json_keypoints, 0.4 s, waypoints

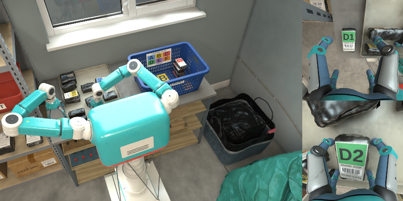R 382 140 28, 5 20 -98, -83 -54 -15, 112, tips 0 -61 123, 61 0 123, 0 65 123, -59 0 123. L 351 386 156, 0 0 -100, 71 -70 0, 118, tips 0 66 123, 65 0 123, 0 -65 123, -65 0 123. Base. Camera -848 212 1447, 62 -25 -75, -37 -93 0
{"right": {"points": [376.0, 116.1, 145.7, 436.4, 175.5, 38.0, 327.3, 103.6, 18.2], "thumb": [0.0, -61.1, 122.7], "index": [61.2, 0.0, 123.2], "middle": [0.0, 64.5, 123.2], "ring": [-59.4, 0.0, 122.9]}, "left": {"points": [351.0, 385.1, 275.9, 400.0, 337.3, 155.6, 301.7, 434.0, 156.2], "thumb": [0.0, 65.7, 122.9], "index": [65.2, 0.0, 123.2], "middle": [0.0, -65.5, 123.5], "ring": [-65.0, 0.0, 123.0]}, "base": [0.0, 0.0, 0.000]}

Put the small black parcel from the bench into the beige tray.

{"right": {"points": [375.9, 115.6, 148.2, 429.2, 170.4, 39.3, 334.2, 107.8, 22.0], "thumb": [0.0, -49.9, 125.8], "index": [38.8, 0.0, 124.6], "middle": [0.0, 39.9, 125.1], "ring": [-37.2, 0.0, 124.3]}, "left": {"points": [355.0, 399.2, 234.7, 403.0, 350.3, 114.4, 306.8, 449.5, 115.1], "thumb": [0.0, 65.4, 122.8], "index": [65.2, 0.0, 123.0], "middle": [0.0, -65.5, 123.4], "ring": [-65.0, 0.0, 122.9]}}
